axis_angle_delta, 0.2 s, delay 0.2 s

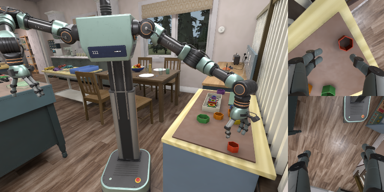R 364 -368 309, 0 0 -100, 0 100 0, 126, tips 0 -75 146, 12 74 147, -12 74 147. L 359 673 83, 0 0 -100, 43 -90 0, 70, tips 0 44 145, 12 -42 146, -12 -43 146. Base. Camera 992 302 534, -93 -10 -36, -9 99 -5

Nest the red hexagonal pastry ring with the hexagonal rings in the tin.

right position: -0.1 0.0 0.0; rotation: 0.86 -0.52 0.02 0.1; index: 0.0 0.0 0.0; middle: 0.0 0.0 0.0
left position: 2.6 -1.2 -0.5; rotation: 0.00 0.01 1.00 8.4; gripper: 7.0; thumb: 0.0 0.0 0.0; index: 0.0 -0.1 0.0; middle: 0.0 0.0 0.0
base: 0.0 0.0 0.0
